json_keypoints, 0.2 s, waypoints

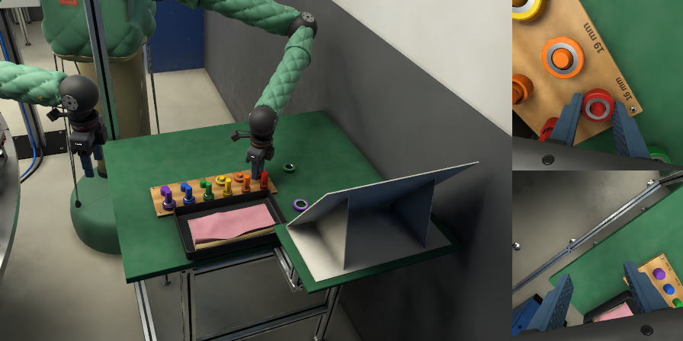R 776 136 1012, 0 0 -100, -99 12 0, 59. L 566 594 808, 0 0 -100, -88 48 0, 34. Base. Camera 1693 437 1771, -76 10 -64, 7 99 7
{"right": {"points": [775.6, 135.6, 1131.6, 815.2, 131.4, 1011.7, 736.4, 140.7, 1011.6]}, "left": {"points": [565.6, 594.0, 928.1, 541.8, 606.6, 808.1, 589.3, 580.6, 808.1]}, "base": [0.0, 0.0, 0.000]}

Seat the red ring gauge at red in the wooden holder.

{"right": {"points": [775.6, 135.5, 1131.8, 815.1, 131.4, 1011.8, 736.4, 140.6, 1011.7]}, "left": {"points": [566.2, 594.7, 928.1, 537.8, 609.6, 808.1, 594.1, 578.8, 808.1]}}
